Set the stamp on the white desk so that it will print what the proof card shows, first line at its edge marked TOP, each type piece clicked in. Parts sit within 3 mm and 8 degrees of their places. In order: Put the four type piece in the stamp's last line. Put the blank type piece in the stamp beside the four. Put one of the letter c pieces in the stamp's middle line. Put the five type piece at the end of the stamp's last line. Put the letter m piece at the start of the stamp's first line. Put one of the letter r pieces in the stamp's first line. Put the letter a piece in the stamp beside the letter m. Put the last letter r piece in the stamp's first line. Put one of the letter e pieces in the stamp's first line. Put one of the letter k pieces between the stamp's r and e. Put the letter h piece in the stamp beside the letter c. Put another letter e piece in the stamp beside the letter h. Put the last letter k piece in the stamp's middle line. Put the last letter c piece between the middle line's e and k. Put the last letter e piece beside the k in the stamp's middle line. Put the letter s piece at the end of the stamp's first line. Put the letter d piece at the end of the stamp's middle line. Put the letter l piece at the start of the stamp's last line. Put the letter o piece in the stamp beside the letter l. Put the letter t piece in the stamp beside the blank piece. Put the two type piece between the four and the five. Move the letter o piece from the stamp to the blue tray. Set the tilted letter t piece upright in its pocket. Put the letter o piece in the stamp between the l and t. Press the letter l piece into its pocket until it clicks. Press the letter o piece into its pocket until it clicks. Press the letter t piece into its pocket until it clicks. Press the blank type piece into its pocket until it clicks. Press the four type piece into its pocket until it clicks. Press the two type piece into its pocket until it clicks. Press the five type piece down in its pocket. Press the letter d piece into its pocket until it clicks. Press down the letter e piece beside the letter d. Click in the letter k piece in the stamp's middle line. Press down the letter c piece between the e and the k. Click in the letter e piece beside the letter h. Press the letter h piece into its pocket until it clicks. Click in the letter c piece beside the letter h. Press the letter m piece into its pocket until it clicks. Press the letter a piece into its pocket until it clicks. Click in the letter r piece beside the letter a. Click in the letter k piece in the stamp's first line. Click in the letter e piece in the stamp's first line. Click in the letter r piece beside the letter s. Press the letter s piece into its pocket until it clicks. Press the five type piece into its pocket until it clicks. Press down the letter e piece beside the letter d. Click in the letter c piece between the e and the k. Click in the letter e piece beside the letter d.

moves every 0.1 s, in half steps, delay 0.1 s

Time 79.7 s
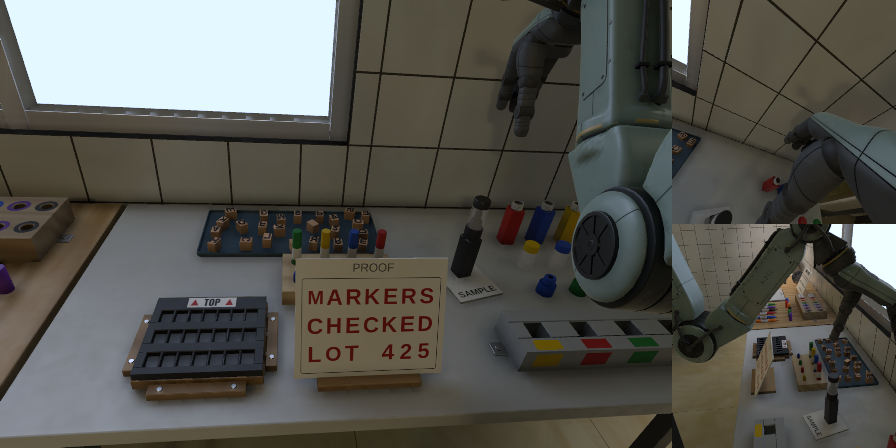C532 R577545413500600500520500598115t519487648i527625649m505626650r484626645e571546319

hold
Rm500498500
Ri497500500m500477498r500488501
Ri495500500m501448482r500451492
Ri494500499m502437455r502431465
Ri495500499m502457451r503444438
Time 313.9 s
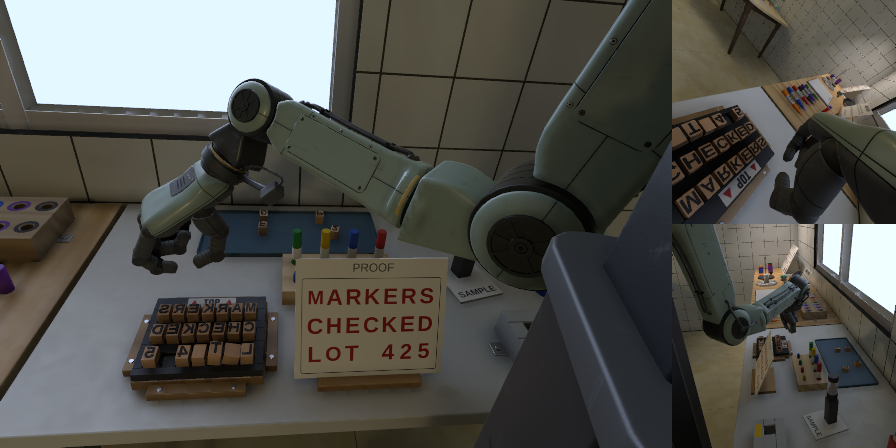C532 R453600373498599511404501471009t522536629i524576630m508552589r487548579e551547330

R525504589503570500500
R535504587504568501500
R546504584504568501500
R555504580503568500500
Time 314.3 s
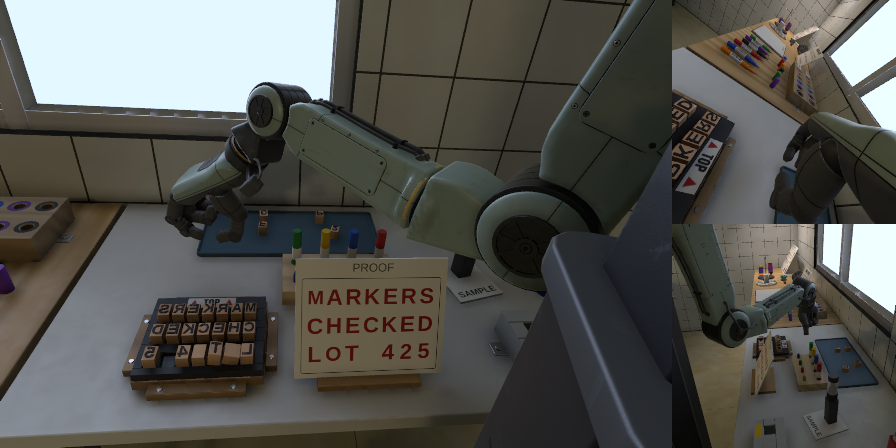C532 R457601390503599511401501517009t522536629i524576630m508552589r487548579e553547330

R560506574504566498500
R568506568504566498500
R575508560503566497500
R581510556503566497500
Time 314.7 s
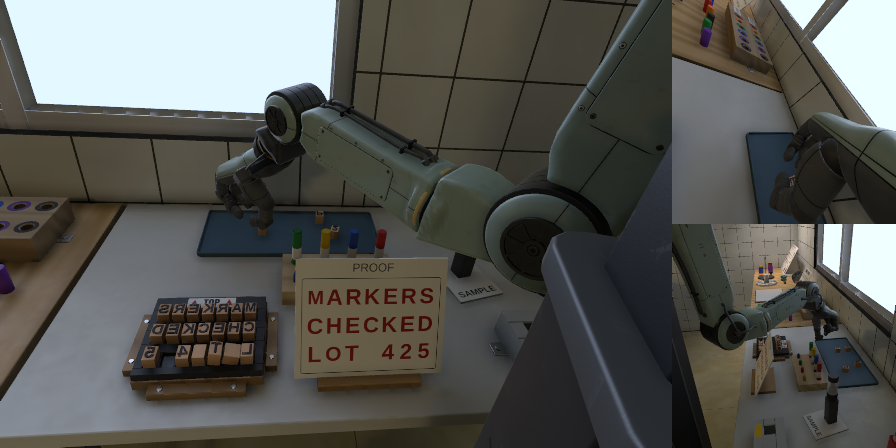C532 R472602409509599509427500568009t522536629i524576630m508552589r487548579e555548329

R588510548503568497500
R593512537501568498500
R598514528503568497500
R595518520501566496500
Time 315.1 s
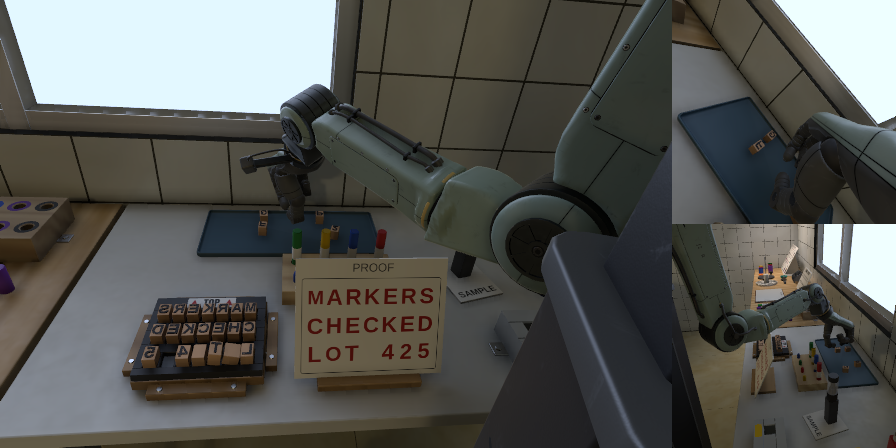C532 R490604419512599503469501595009t522536629i524576630m508552589r487548579e557548328

R589520511501562496500
R571526504501550496500
R544534499500532497500
R521532497500514497500
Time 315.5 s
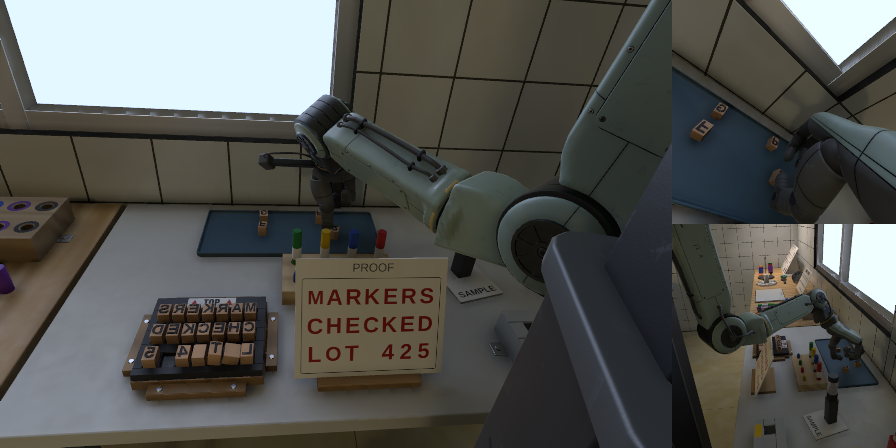C532 R507607422513599499510500599009t522536629i524576630m508552589r487548579e558548328

R508520499
R503510500
hold
hold
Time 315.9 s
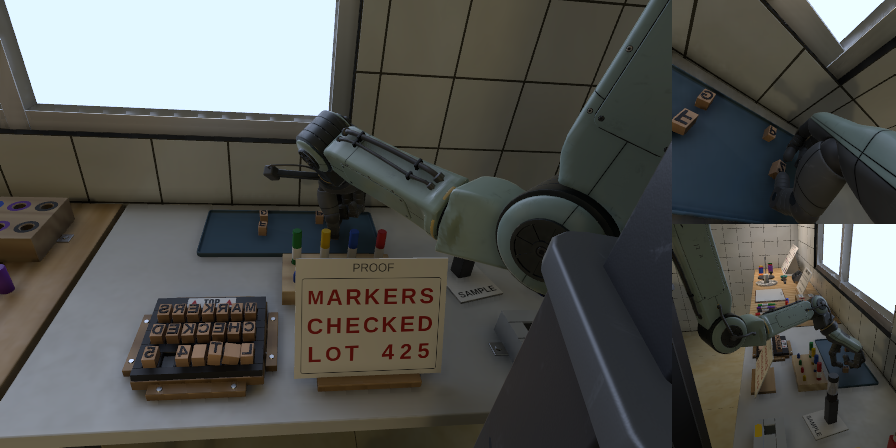C532 R512613422514599497520500598009t522536629i524576630m508552589r487548579e558548328

hold
R500500500500502500500
hold
R500500500500500500500
hold
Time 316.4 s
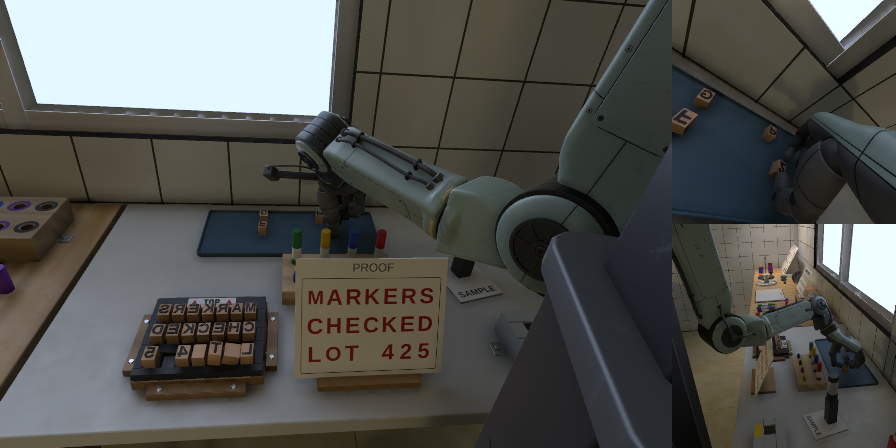C532 R512613422514599497521500598009t522536629i524576630m508552589r487548579e558548328

hold
Rt501503500i500497500
Rt500505500i500495500
Ri500495500
Rt500499499i500499499
Rt501502498i501497498m500500499r500500499
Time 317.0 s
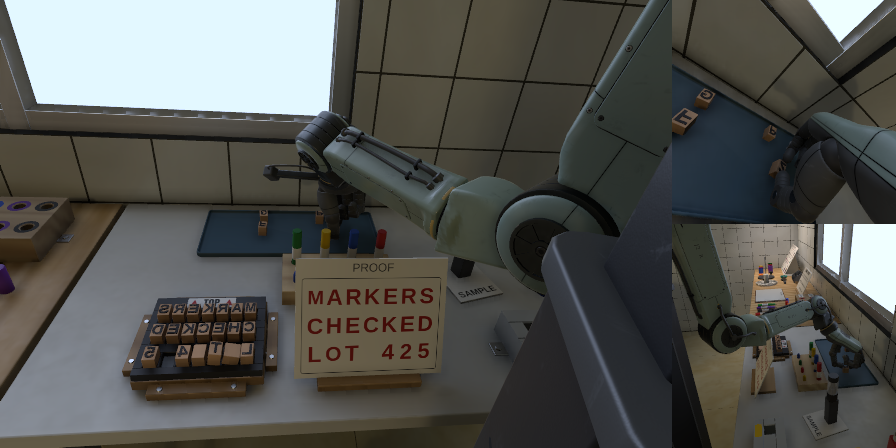C532 R512613422514599497521500598006t522538630i524574631m508552589r487548579e558548328

Rm500500496r500500497
Rt501504498i501496498r500500496
Rt500505498m500500496r500500496
Ri500495498m500500496r500500497
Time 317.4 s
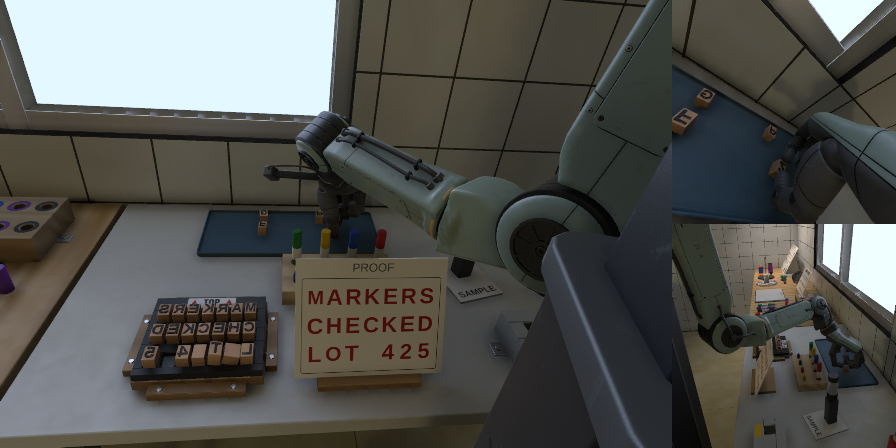C532 R512613422514599497521500598006t522538629i524573630m508553586r487548576e558548328

Rt501506498i501494498m500500496r500500497
Rm500500496r500501497
R500496500t501507497i501493497m500500496r500501497
R500490500
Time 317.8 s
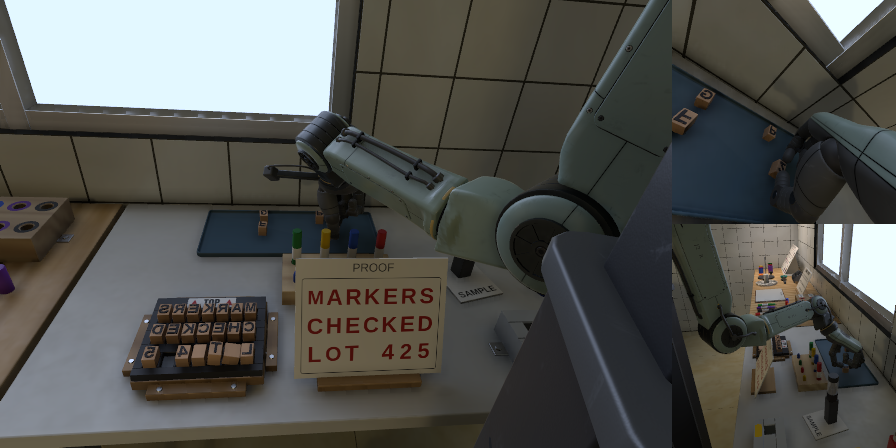C532 R512613422514599497521500598006t522538629i524573631m508553581r487548573e558548328

R493476499500496500500t501508497i501492497m500501497r500501497
R477456501500486500500
R452450500500470500500
R419462498499450502500r500502499
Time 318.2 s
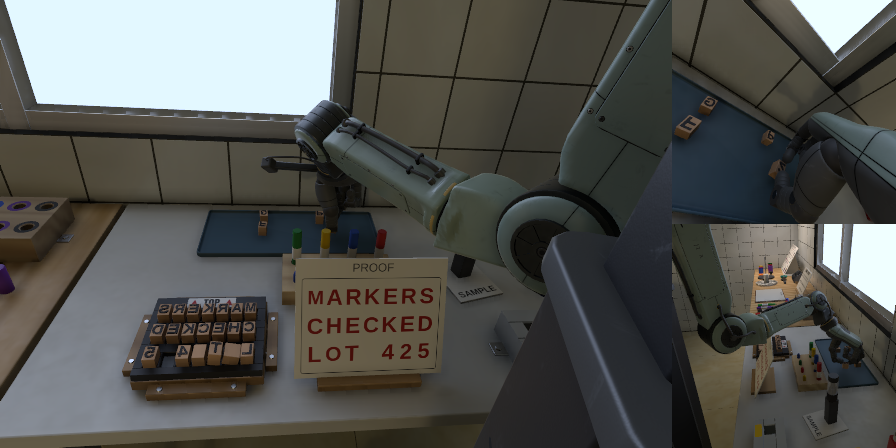C532 R509608422514599498516500599006t522538629i524573631m508554577r487550569e558548328

R396476491499436502500
R390484483499432502500
R392488471499432502500
R396488461497432503500
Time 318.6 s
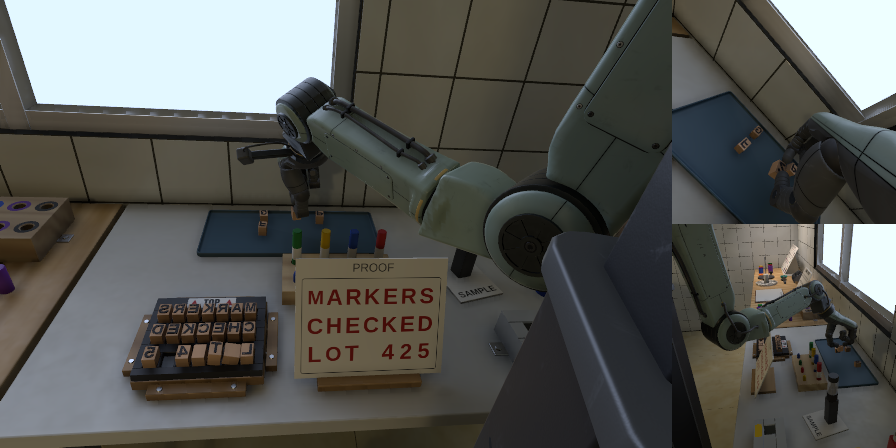C532 R492602421514599503478501598007t522538629i524572631m508554576r487552568e555548330

R400490450497432503500
R408492441497432503500
R414494435497432503500
R422494428497432503500
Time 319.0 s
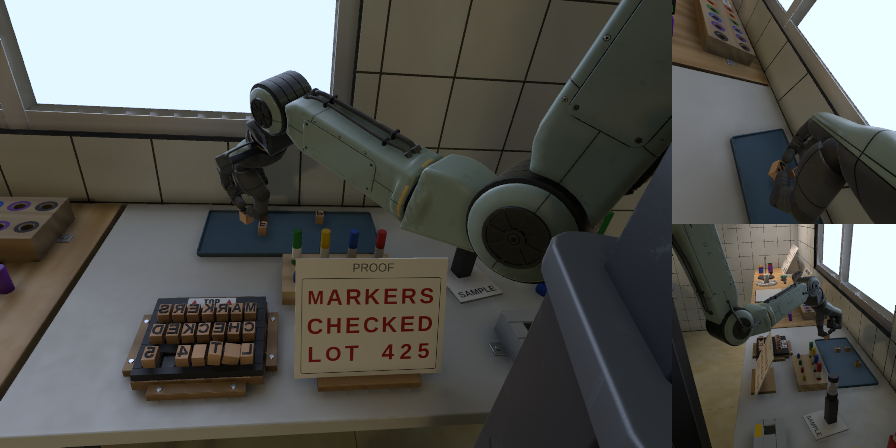C532 R467599410511599508428502569007t522538629i524572631m508554576r487552568e551547332

R431496421496432502500
R439496415496432502500
R446496410496430502500
R457498406496430502500
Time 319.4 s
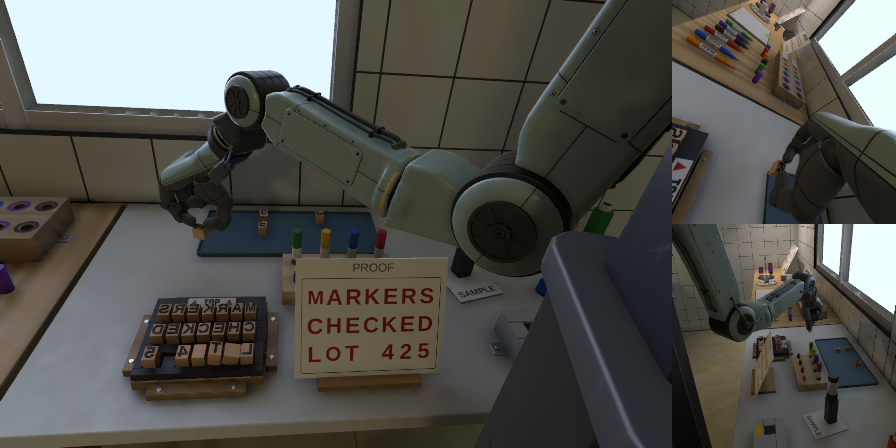C532 R451598393505599511403502524007t522538629i524572631m508554576r487552568e547546333

R469498406494430500500
R478498404496428499500
R488500404496426499500
R498502405496426499500
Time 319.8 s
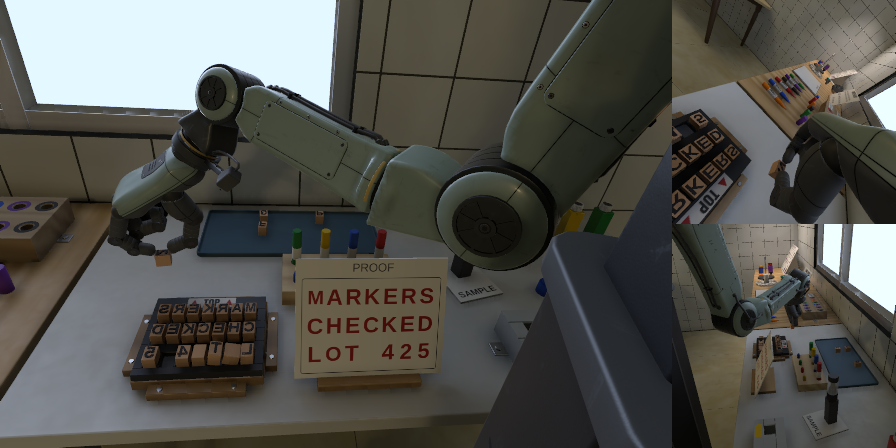C532 R443597372499599512404503471007t522538629i524572631m508554576r487552568e543545334

R509502412496426499500
R517504417497426497500
R526506425495424496500
R533506433497424495500
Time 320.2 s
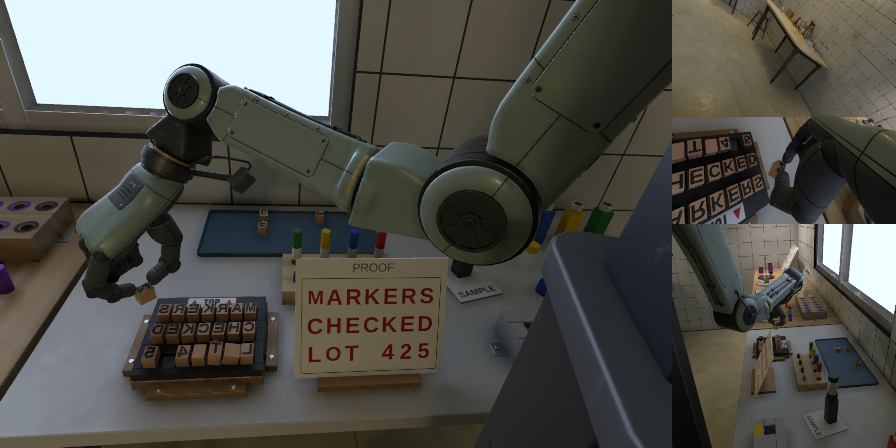C532 R444597353494599509435503424007t522538629i524572631m508554576r487552568e538544333

R536510444498428496500
R536512457498436496500
R532514470498446496500
R524516481498460496500
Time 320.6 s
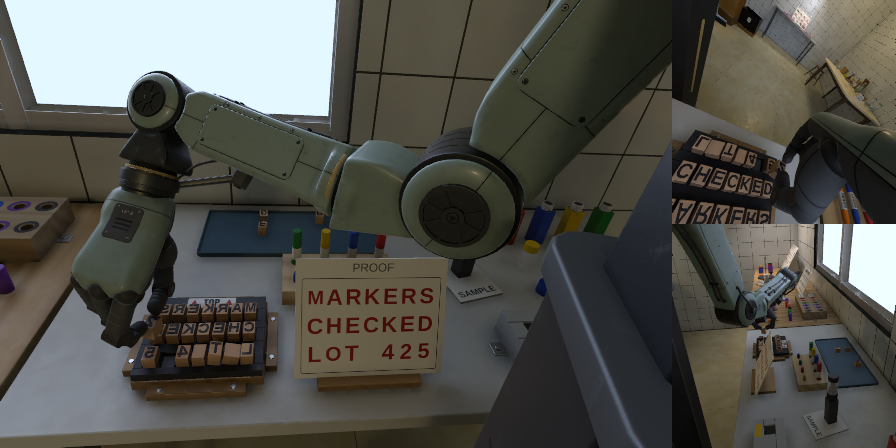C532 R451599340492600505484504401007t522538629i524572631m508554576r487552568e533542333

R516516490498474499500
R508512497498488499500
R504508498
hold
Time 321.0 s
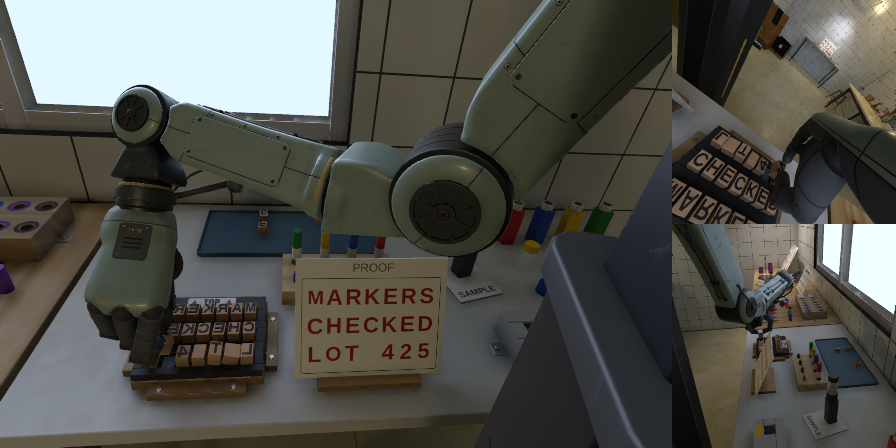C532 R454602337492600503505504400007t522538629i524572631m508554576r487552568e531541333

hold
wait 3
R500504500500498503500
R502508501500496506500
R502514501
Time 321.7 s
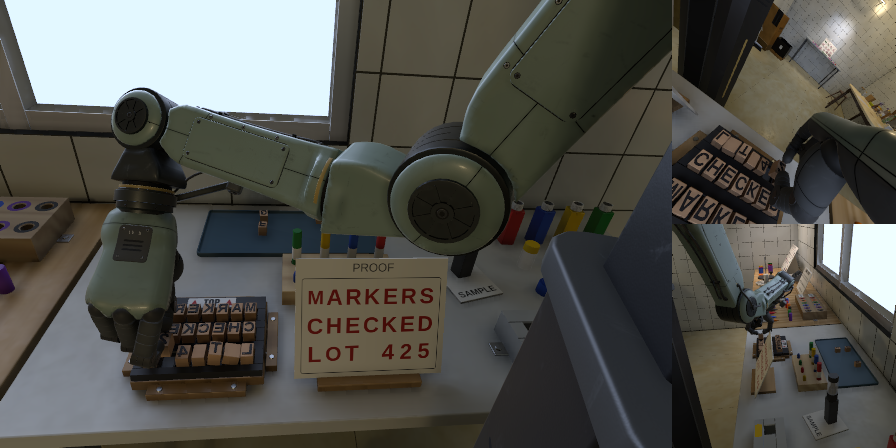C532 R454603337492600503506503400007t522537629i524573631m508554576r487552568e531541333

R500516500
R500516500
R500514500
R500510500
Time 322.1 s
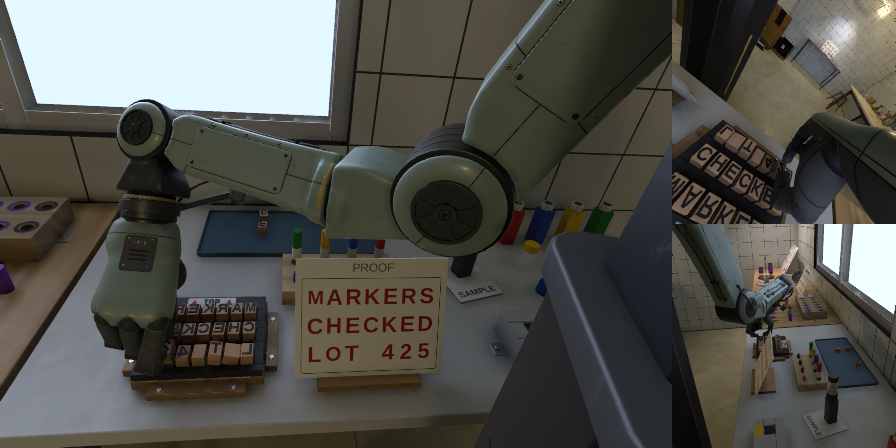C532 R454606337491600503507503400007t522537629i524573631m508554576r487552568e532541333

R500506500
hold
hold
Rt500504499i501496498
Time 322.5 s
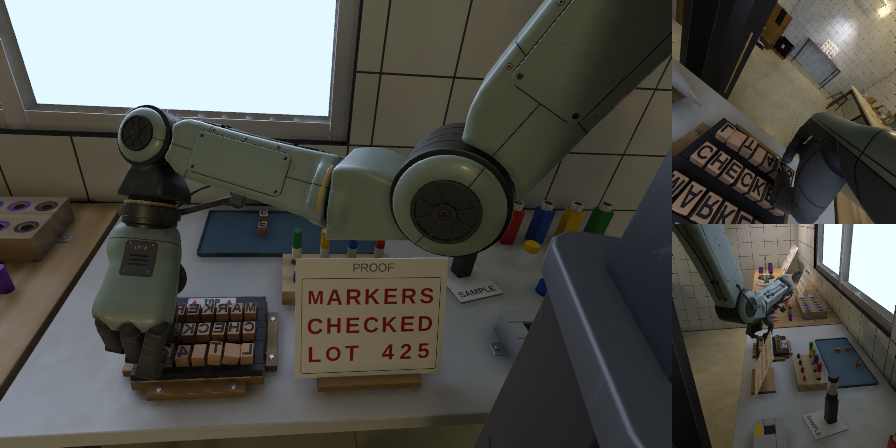C532 R454608337490599503507504400007t522538629i524573631m508554576r487552568e531541333

Rt500500501i500499500
Rt500499500i500501500
hold
Rt500498500i500501500
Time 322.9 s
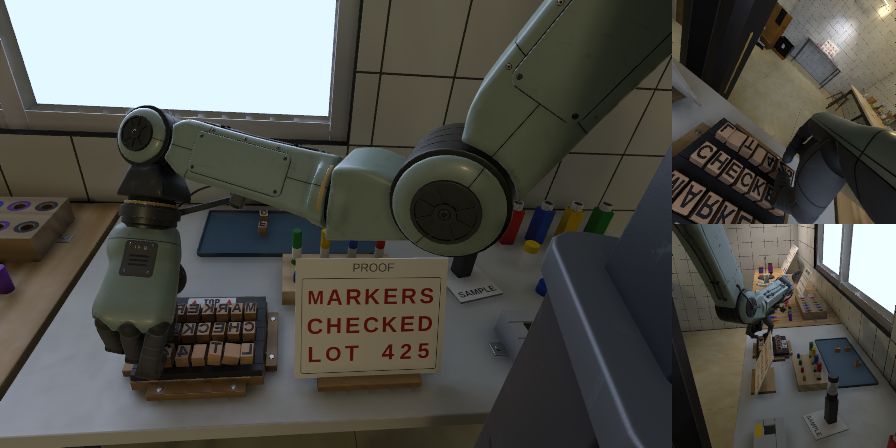C532 R454608337490599503507504400007t522538629i524573631m508554576r487552568e531541333

Rt500498500i500501500
Rt500496500i499504500
Rt500497500i499505500
Rt500499500m500500501r500499501
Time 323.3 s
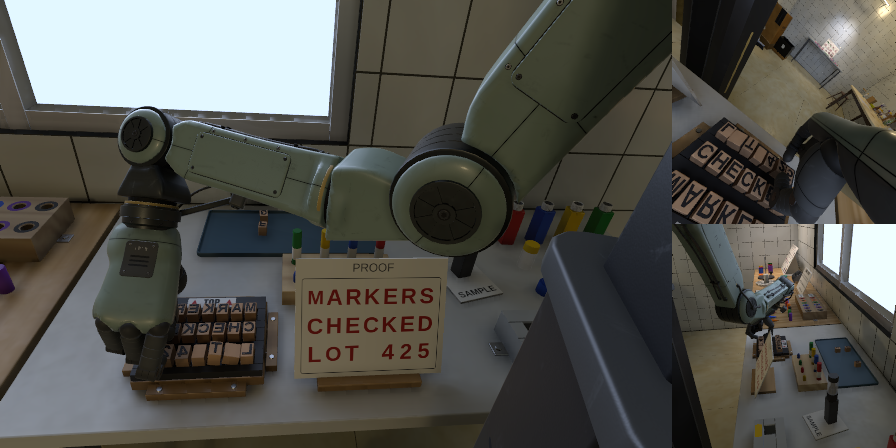C532 R454608337490600503507504400011t522535629i524576631m508554576r487552568e531541333

Rm500499506r500498505
R501498498i500500499m500500507r500497508
R501494498i500499499m500500507r500498508
R500488500m500500507r500499506
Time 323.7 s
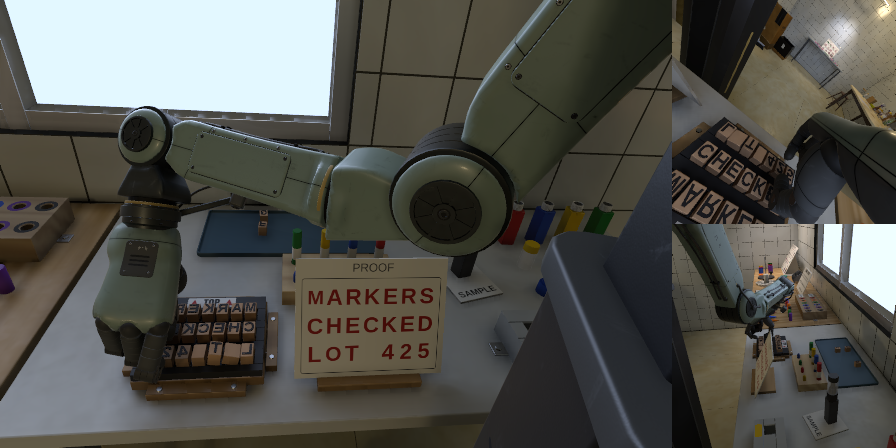C532 R454608337490600503507504400014t522534629i523580631m508553582r487550573e532541333

R500482500
R500484500r500500502
Rm500500501
Rm500500501
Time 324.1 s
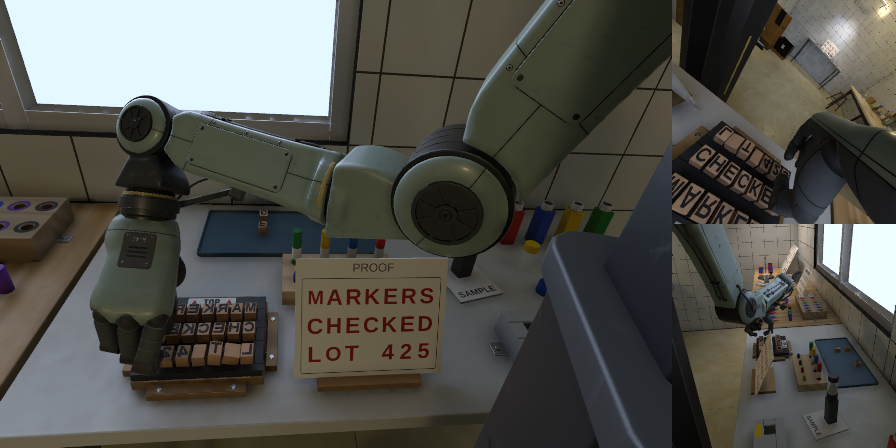C532 R454605337490599503507504400013t522534629i523579631m508553588r487549579e532541333

hold
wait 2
R507496501
R514492502500500497500t501505498i501495498m500500499r500500499
R533492505498500496500t500501500i500498500m499500500r500500501
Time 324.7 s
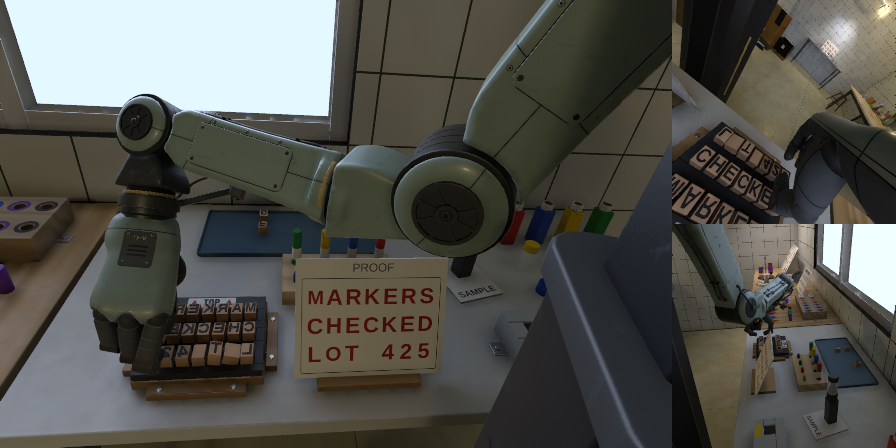C532 R455604337491600503507504400013t522534629i523579631m508553589r487549579e532542333

R550496507498500493500t500504499i500497499r500499500
R561502506498502490500t501510496i502491496m500500497r500500497
R561508506498502490500t500499500i500499500m500500501r500500501
R553512507497502492500i499503502r500500501
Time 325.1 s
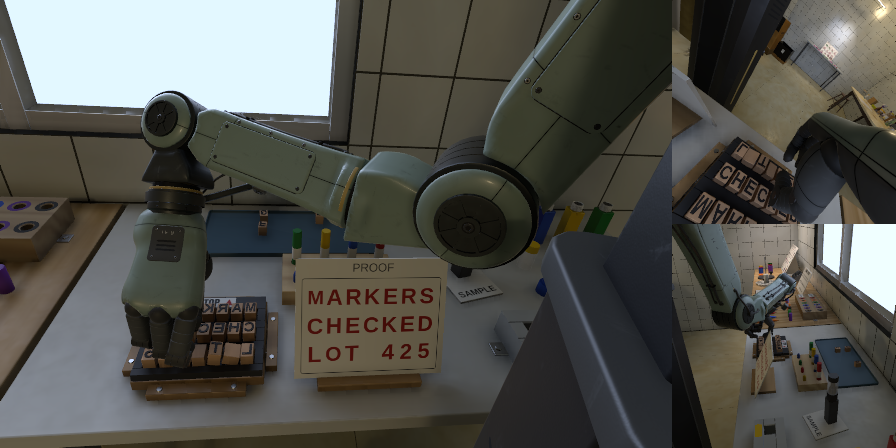C532 R465603338495600502506502400004t523540627i524573628m508553588r487548578e538544332

R539516505498502493500m500500502r500500502
R521514503t500498501
R506508500i500501500
R500504500
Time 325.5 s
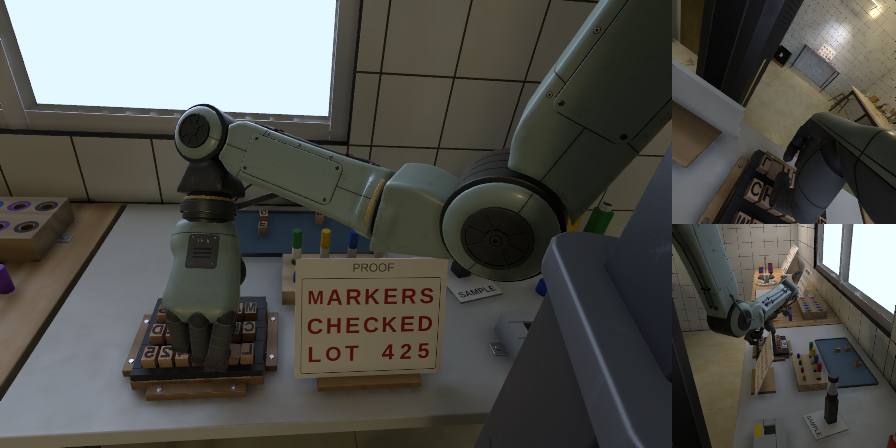C532 R474606339500600500505500400009t523536628i524576630m508553590r487548580e544545330

hold
hold
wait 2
R499502502
R499506502
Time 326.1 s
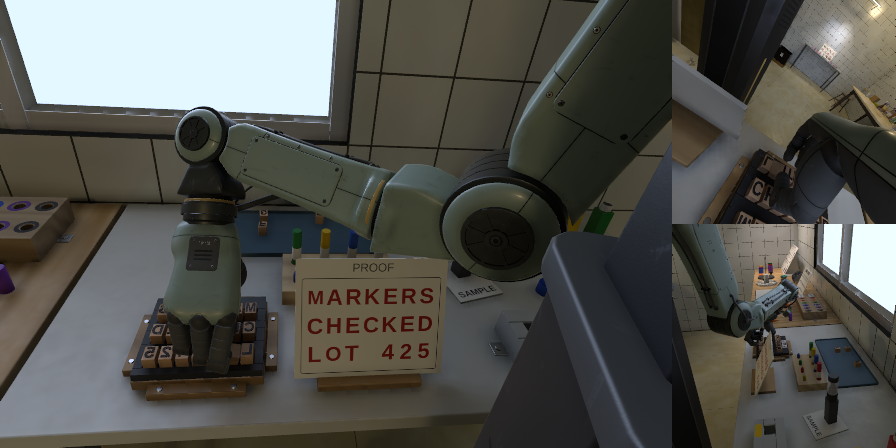C532 R474607339500600500505500400010t523536629i524576630m508553590r487548580e544545330

R500508500
R500506500
R500504500
hold
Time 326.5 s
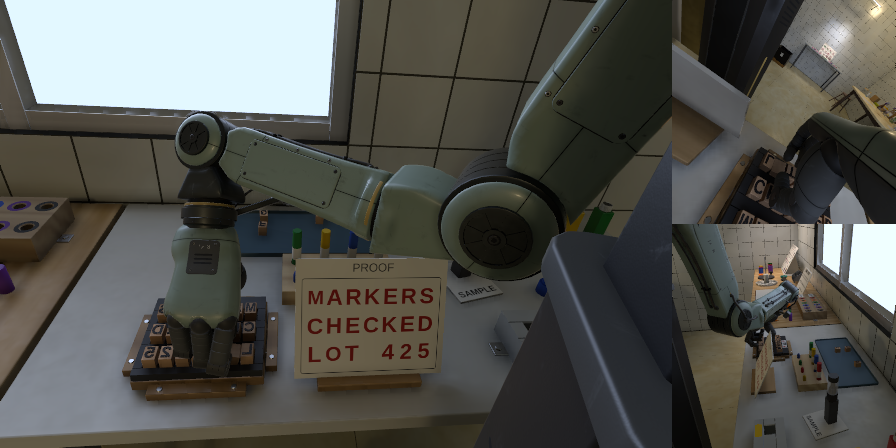C532 R474608340500600500505500400010t523536629i524576630m508553590r487548580e543545330

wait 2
Rt500503500i500497500
Rt500505500i501495500
hold
Rt500498500i500499500
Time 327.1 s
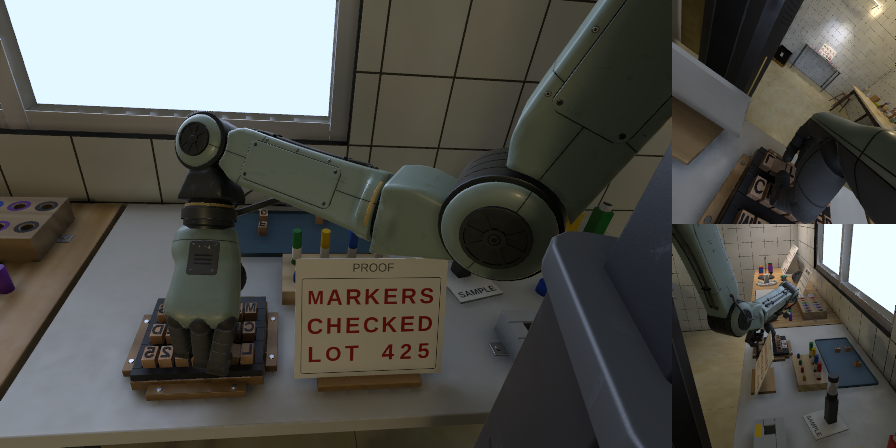C532 R474608340500600500505500400006t523538629i524574631m508553590r487548580e543545330

R500502500t500501498i500497498m500500499r500500499
Rt500504497i500495497m500500496r500500496
Rt500506497i501493497
Rm500500496r500500496
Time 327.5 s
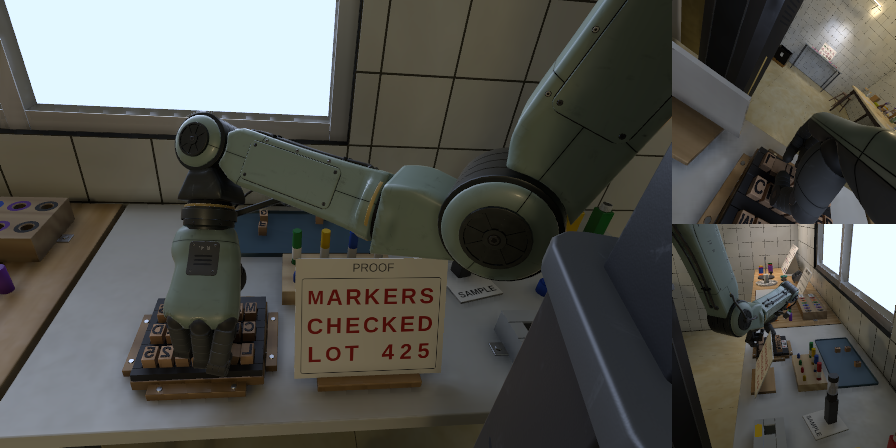C532 R474609340500600500505500400006t522538628i524573630m508553587r487548577e543545330

Rt500507497m500500496r500500497
Rm500500496r500500497
Rt501507497m500500496r500501497
Rm500500496r500501497
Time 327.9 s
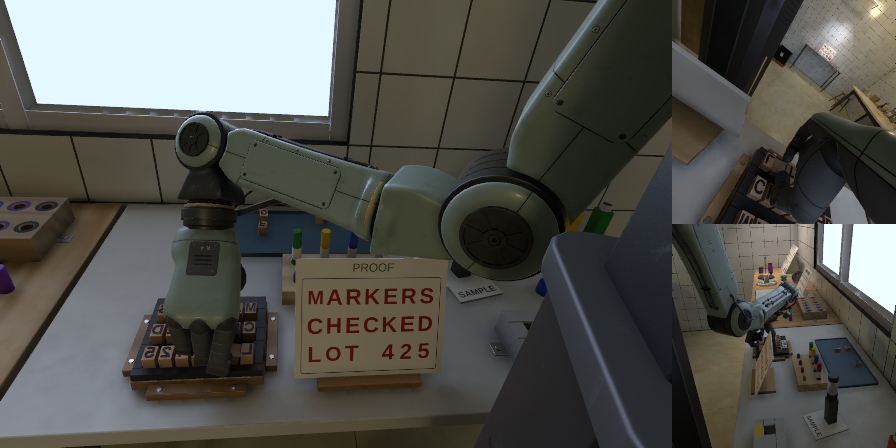C532 R474609339500600500505500400006t522538628i524573631m508553582r487548574e543545330

hold
R500498500m500500497r500501497
R500494500
R502490501m500501498r500501498
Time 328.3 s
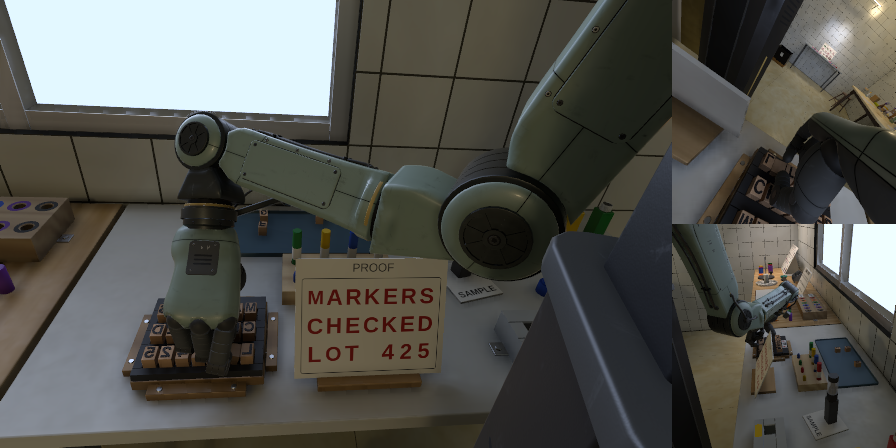C532 R474609340500600500505500400006t523538628i524573631m508553578r487550570e543545330

R503488500
R503484500r500501499
R503482500
R503482500
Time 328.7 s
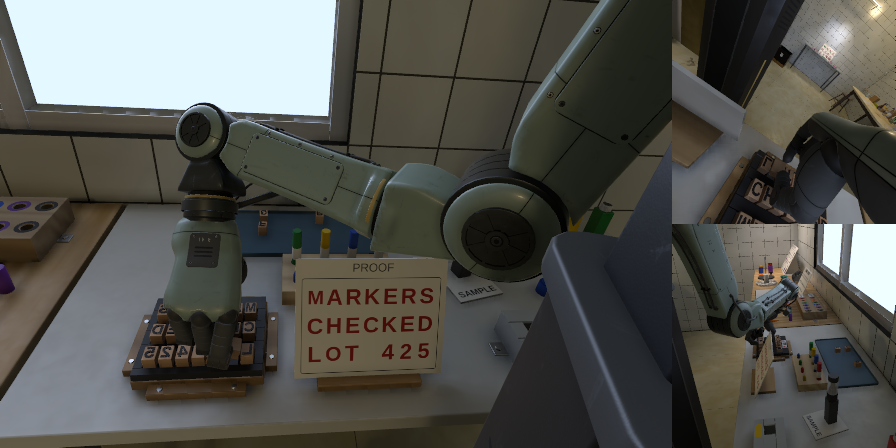C532 R474606340500600500505500400007t523538628i524573631m508554576r487551568e544546330

R503482500
R503484500
R503488500
hold
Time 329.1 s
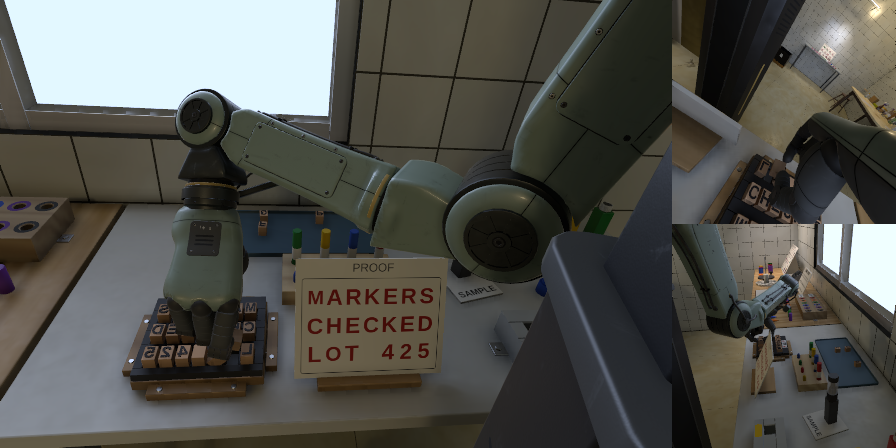C532 R475602340500600500505501400007t523538628i524573631m508554576r487551568e544546330

R500498500
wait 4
R499494502500502500500
R493486505499508502500
R482478514499524507500
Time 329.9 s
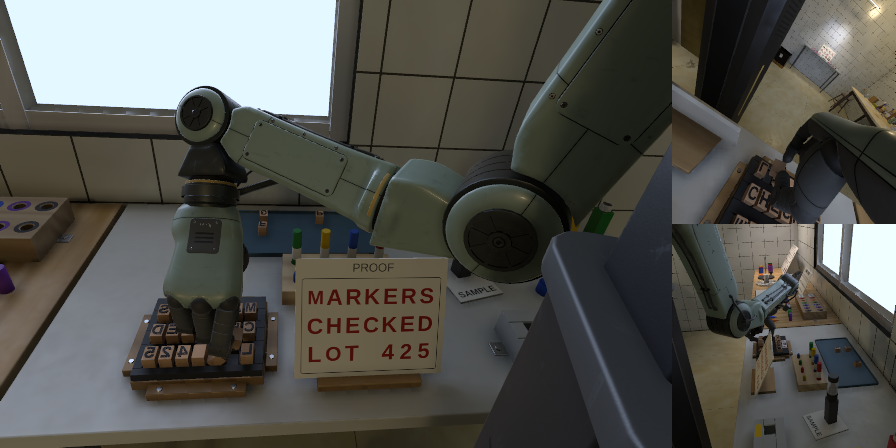C532 R475601340500600500505500400007t523538628i524573631m508554576r487551568e544546330

R472474529501540514500
R463478545504556520500
R456484559507566522500
R456488571509570524500
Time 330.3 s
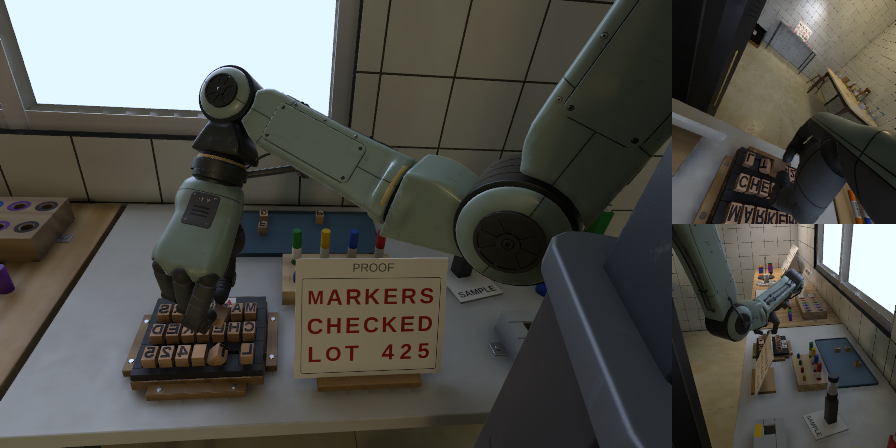C532 R468596346491600503476500403007t523538628i524573631m508554576r487551568e548547330

R461492580513572525500
R469496587517572520500
R476498594518572519500
R485500599522570517500
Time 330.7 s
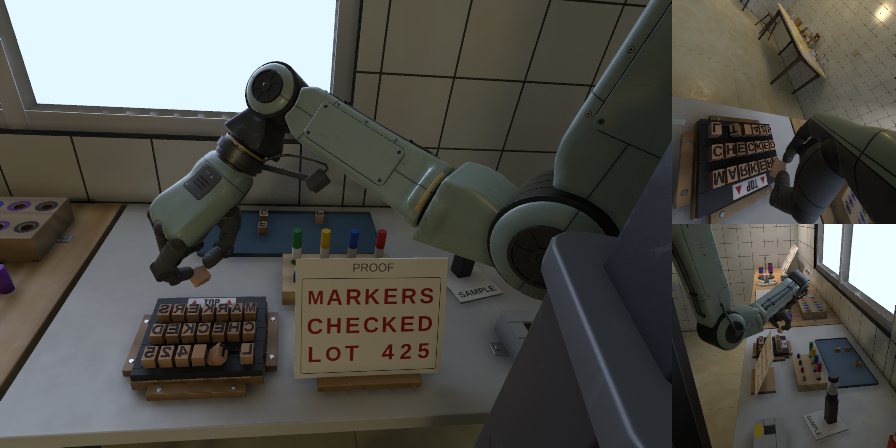C532 R459594364481596519429500429007t523538628i524573631m508554576r487551568e556548327

R495502602525570514500
R503504599525568511500
R512506593524564506500
R518506585524558503500
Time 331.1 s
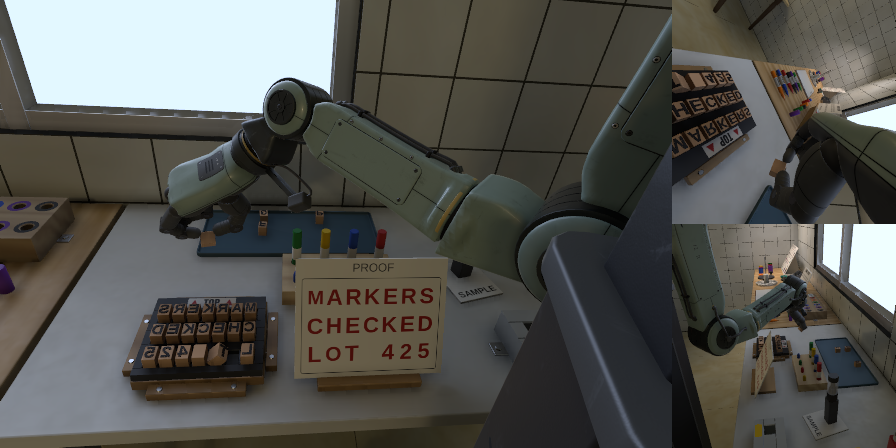C532 R458594387488590542403499475007t523538628i524573631m508554576r487551568e561549323

R523506579523554501500
R527508572520550499500
R530508566521548497500
R535512563520550496500
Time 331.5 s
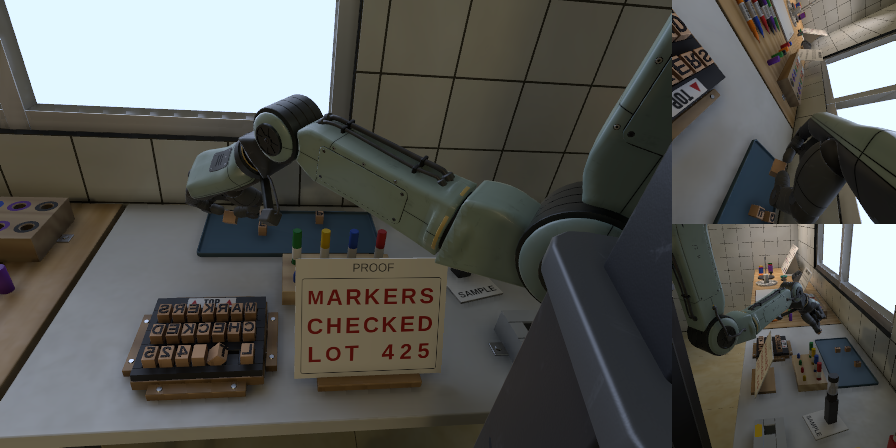C532 R464595405508583555401499517007t523538628i524573631m508554576r487551568e560549323

R539512561519552493500
R545514561519554490500
R553518558519558487500
R557522553518560486500
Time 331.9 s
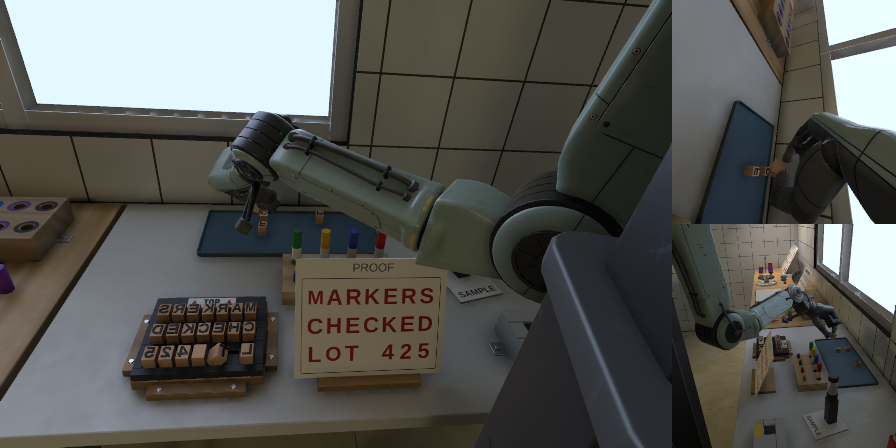C532 R474598419534575557415498553007t523538628i524573631m508554576r487551568e554548327

R558524546516558485500
R552530535513552485500
R543534524510542485500
R529538515506528490500
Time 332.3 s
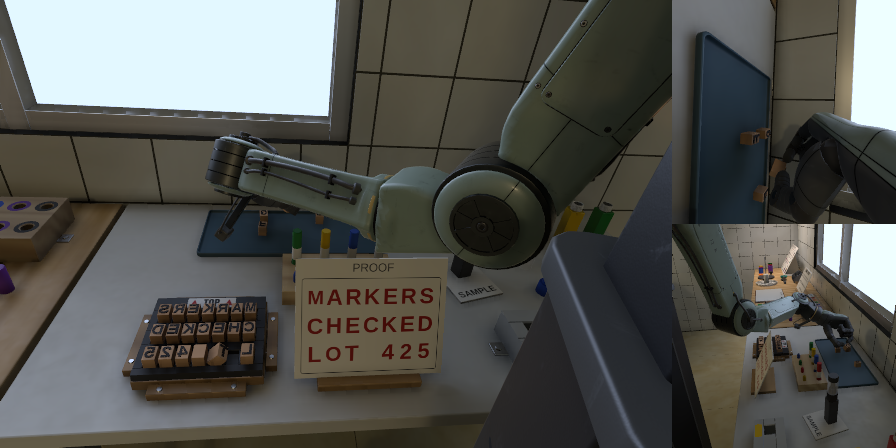C532 R487603429563564543445498583007t523538628i524573631m508554576r487551568e541544335

R512542505504512495500
R503532500
R501516498
R501506498
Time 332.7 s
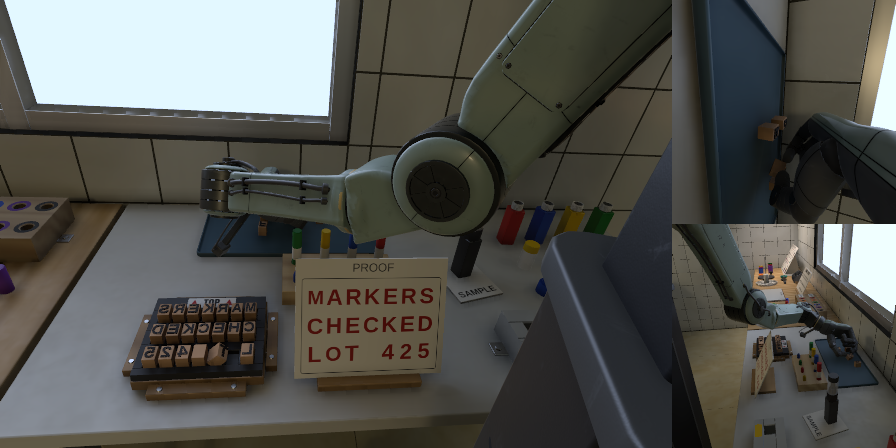C532 R491611430571560537456497590007t523538628i524573631m508554576r487551568e533541340

hold
hold
Rt500505498i501495497
Rt500501499i500498499
